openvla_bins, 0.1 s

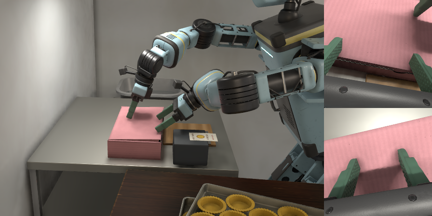R -117 14 1385, -37 86 34, 3 -35 94, 59. L -7 49 1287, -81 55 22, 3 -34 94, 104. Base. Camera 580, 3 -94 -35

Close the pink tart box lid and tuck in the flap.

128 128 128 128 128 128 138 128 129 128 128 128 128 241 128 128 128
